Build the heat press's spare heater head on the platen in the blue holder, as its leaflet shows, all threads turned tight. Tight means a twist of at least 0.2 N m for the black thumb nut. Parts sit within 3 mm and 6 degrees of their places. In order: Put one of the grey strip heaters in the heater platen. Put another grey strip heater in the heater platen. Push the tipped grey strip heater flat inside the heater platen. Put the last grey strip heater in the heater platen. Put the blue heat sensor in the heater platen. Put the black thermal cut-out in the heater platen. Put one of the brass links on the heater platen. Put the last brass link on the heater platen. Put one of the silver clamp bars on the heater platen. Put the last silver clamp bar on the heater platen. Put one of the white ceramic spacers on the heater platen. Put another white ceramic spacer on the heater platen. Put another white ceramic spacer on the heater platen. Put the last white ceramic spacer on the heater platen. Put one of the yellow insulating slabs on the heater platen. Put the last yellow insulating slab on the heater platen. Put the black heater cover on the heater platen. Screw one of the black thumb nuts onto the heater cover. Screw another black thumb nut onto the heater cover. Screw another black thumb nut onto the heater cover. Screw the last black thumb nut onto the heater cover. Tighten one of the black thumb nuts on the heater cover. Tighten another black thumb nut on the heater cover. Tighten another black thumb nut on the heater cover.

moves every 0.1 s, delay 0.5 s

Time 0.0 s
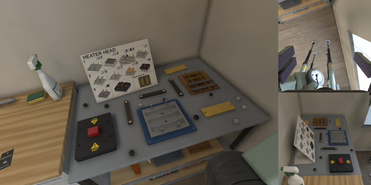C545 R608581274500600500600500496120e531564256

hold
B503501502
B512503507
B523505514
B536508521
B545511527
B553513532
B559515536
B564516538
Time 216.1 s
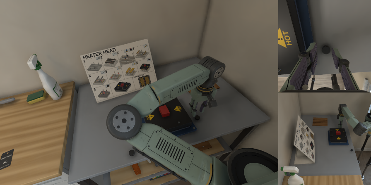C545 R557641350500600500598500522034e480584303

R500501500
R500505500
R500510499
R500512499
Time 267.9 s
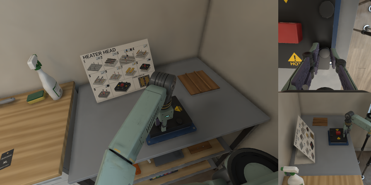C545 R511634330499600500508500400024e472590250

R500500499499561500500e500500500
R500500499500561500500e501499499
R500500499500561500500e501498499
R500500499500561500500e499503501
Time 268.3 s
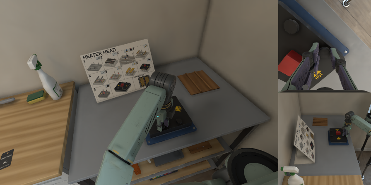C545 R511634330500600501435500424024e472592251

R500500499499562500500e499502503
R500500499500561501500e500500500
R500500499500561501500e502495498
R500500499500562500500e500500499
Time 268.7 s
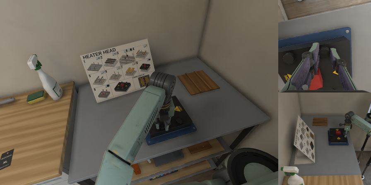C545 R511634330500600501401500514024e472592250

R500500499500562500500e500501500
R500500499500562500500e500500499
R500500499500562501500e500500501
R500500499500562501500e500499500
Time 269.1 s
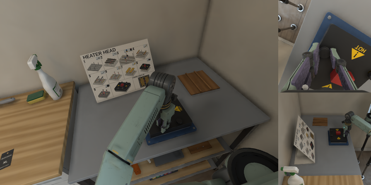C545 R511634330500600501450499586024e472592251

R500500499500562500500e501497499
R500500499499562500500e501496499
R500500499500561500500e498506503
R500500499500561500500e498507505
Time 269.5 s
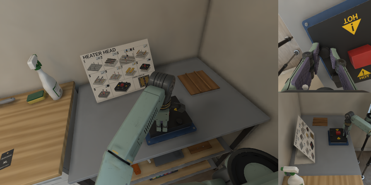C545 R511634330500600500536499593024e471592251

R500500499500557501500e497508505
R500500499500536501500
R500500499500515500500
hold
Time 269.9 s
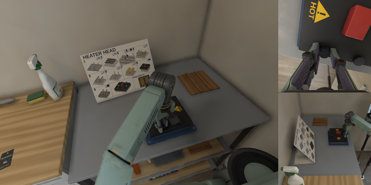C545 R511634330501600500596499530024e471593251

hold
R500500499499475500510e506484494
R500500499499450500507
R500500499500441500500e515466486
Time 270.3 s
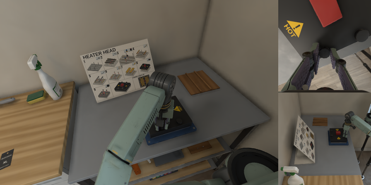C545 R511634330500600500597500475024e470596253

R500500500500440500500e513471487
R500500500500440500500e508483492
R500500501500440500500e502496498
R500500500500440500500e498504501
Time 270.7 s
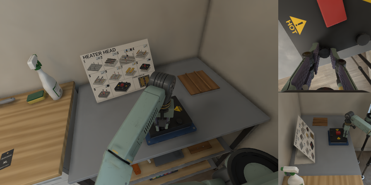C545 R511634330500600500600500510028e472590250

R500500500500440500500e500500500
R500500500501441500500e502497496
R500500500500440500500e501498498
R499500500500440500500e498504501
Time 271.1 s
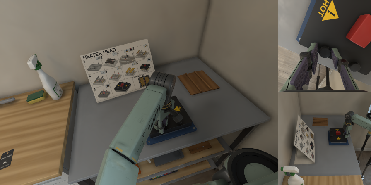C545 R511634330500600500556500583031e476582247

R499500500500439500500e500501500
R500500500500440500500e500500499
R501500500500441500500e500499500
R500500500500440500500e499502501
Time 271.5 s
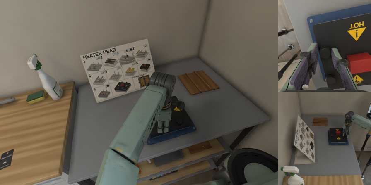C545 R511634330500600500472500596031e476582247

R500500500500440500500e498504501
R500500500500440500500e500500500
R500500500500441500500e501497500
R500500500500440500500e500499500
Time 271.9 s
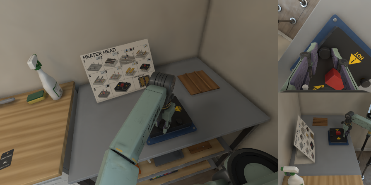C545 R511634330500600500408500539031e476582247

R500500500500440500500e499502501
R500501500500441500500e501499500
R500500500500440500500e501498500
R500500500500440500500e500499500
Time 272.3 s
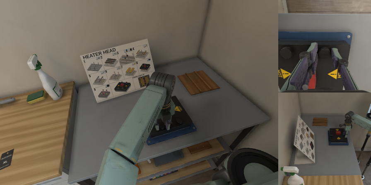C545 R511634330500600500412500453031e476582247

R500500500500440500469e501498500
R500500500500440500500e501498500
R500500500500444500500e499503501
R500500500500464500500
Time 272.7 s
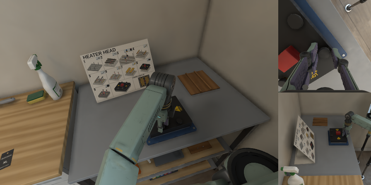C545 R511634330500600500480500402031e476582247

R500500499500487500500
hold
hold
R500500499499525500500e490518507
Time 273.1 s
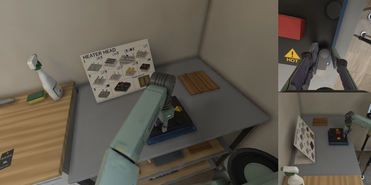C545 R511634330500600500561500421025e476582247

R500500499499550500500
R500500499499560500500e487527510
R500500499499562500500e493516507
R500500499499563500500e498504502
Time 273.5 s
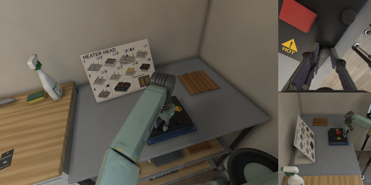C545 R511634330500600500570500429024e477582247

R500500499499561500500e500499500
R500500499499561500500e501497499
R500500499499562500500e500500500
R500500499499562500500e500499499
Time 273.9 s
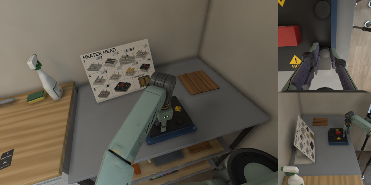C545 R511634330499600500498500400024e472592251

R500500499499562500500e501497501
R500500499500561500500e500501501
R500500499500560500500e499503501
R500500499500562501500e500500500
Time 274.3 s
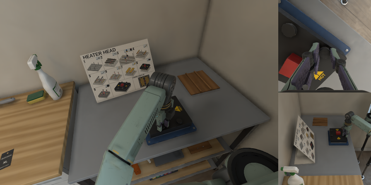C545 R511634330500600501428500430024e472592251

R500500499500562501500e500500501
R500500499500562501500e500500500
R500500499500562500500e501498499
R500500499500562500500e502495498
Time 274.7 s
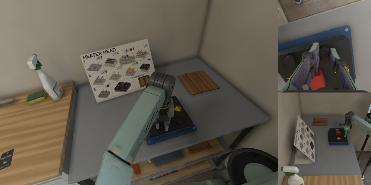C545 R511634330500600501401500513024e472592251

R500500499500562501500e500500500
R500500499500562501500e499503502
R500500499500562500500e500500500
R500500499500563500500e502495498
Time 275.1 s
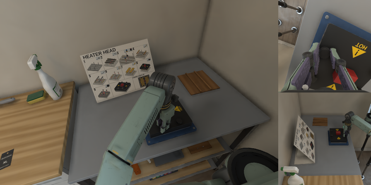C545 R511634330500600501448500585024e471593251

R500500499500563500500e501498500
R500500499500563501500e499503502
R500500499499559501500e498504505
R500500499499538500500e498503501
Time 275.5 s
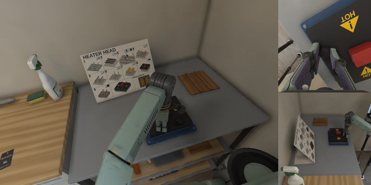C545 R511634330500600500543499590024e472592251

hold
R500500499500504500500
hold
R500500500500500500500
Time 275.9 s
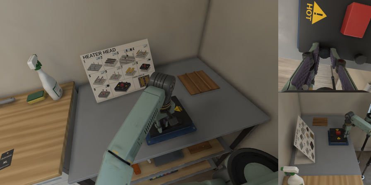C545 R511634330500600500597500525024e471593251

hold
hold
hold
R500500500500500500510
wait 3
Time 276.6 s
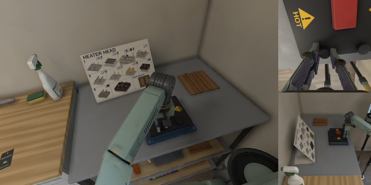C545 R511634330500600500599499513023e471593251

R500499500500499500500
R500495499500483500500
R500489499500461500500
R500486502500448500500
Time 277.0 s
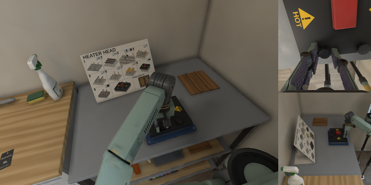C545 R511634330501600500599499513034e471593251

R501486506500445500500e510475500
R503489513500444500500e502488513
R505492521500443500500e498493524
R506495526500444500500e496497531
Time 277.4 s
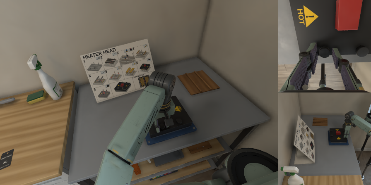C545 R511632330500600500592500539034e473588249

R506497527500445500500e494503533
R507499528500445500500e497500532
R507500529501444500500e501495530
R507500530501444500500e501497531
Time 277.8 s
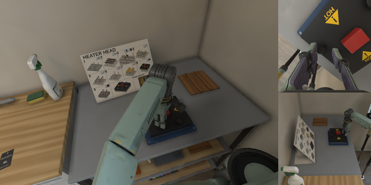C545 R512627335500600500533500594034e475580254

R507499531501443500500e501500533
R507500530500443500500e502501532
R507500529500445500500e504500530
R507500528501444501500e504502530
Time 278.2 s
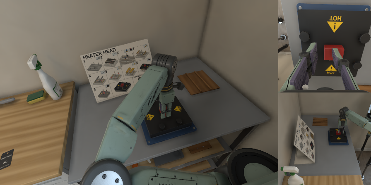C545 R515626347500600500453500588034e475579268

R506501525501444501500e502506527
R505502522501443500500e504501521
R504504517501443500500e504501516
R503506511500444500500e503500510
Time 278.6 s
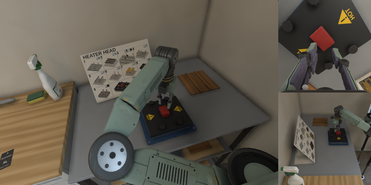C545 R519626360500600499403500525034e476579282

R501509506500444500500e499506506
R500510503500444500500e499503502
R500510501501443500500e498506501
R500510500500444501500e499502499
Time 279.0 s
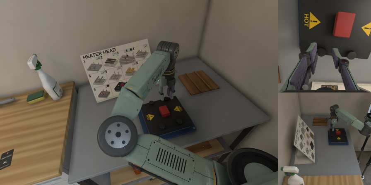C545 R521627369500600500411500454034e477580290

R500510500500445500466e498506501
R500507500500462500500e498506502
R500503500500484500500
hold
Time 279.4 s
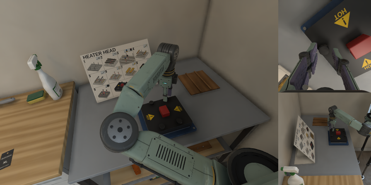C545 R521631372500600500484500401034e478582294

hold
R500500500500500500500
hold
hold
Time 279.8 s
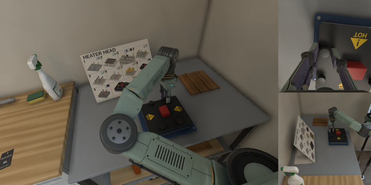C545 R521634372500600500538500407025e477584294

R500500499500525500500
R500500499500550500500
R500500499500561500500
R500500499500561500500
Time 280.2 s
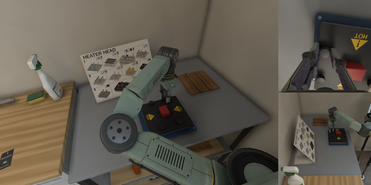C545 R521634372500600500538500408024e477584294

R501500499500561500500e498509503
R501500499500562500500
R500500499500562500500e500499499
R500500499499561500500
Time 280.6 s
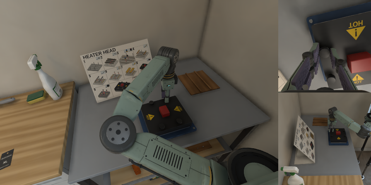C545 R521634372499600500482500402024e476589296

R500500499499561500500e500498499
R500500499499562499500e500500499
R500500499500563499500e500497497
R500500499500561500500e499502499
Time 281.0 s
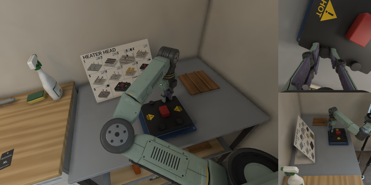C545 R521634372499600501418500443024e475592297

R500500499499561500500e499502500
R500500499499562500500e500501501
R500500499499562500500e500499500
R500500499499558500500e501497500
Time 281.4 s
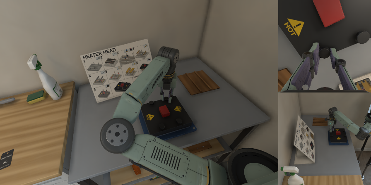C545 R521634372500600501404499528024e475592297

R500500499499538500500
hold
hold
hold
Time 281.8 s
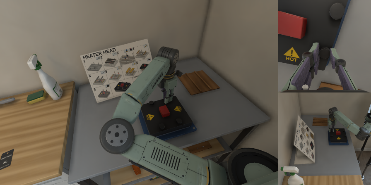C545 R521634372500600501461499592023e475592296

R500500499499501500510
hold
hold
R500500500
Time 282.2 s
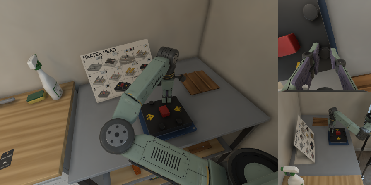C545 R521634372500600501504499600023e475591296

hold
hold
R499497500500487500500
R498493499500464500500
R497490499500448500500
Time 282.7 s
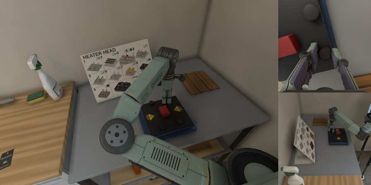C545 R521634372500600500504500600034e475592296

R497489499500441500500
R493491498500441500500e504485491
R487494496500442500500e501492489
R481497495500441500500e498497487
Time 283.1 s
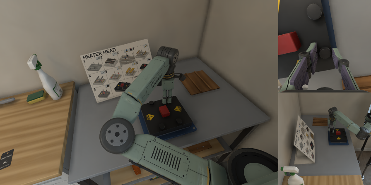C545 R521633372500600500481500598034e475589295

R477498494500440500500e496499485
R477500493500441500500e497498485
R479501494500441500500e497501487
R482501495500441500500e498500489
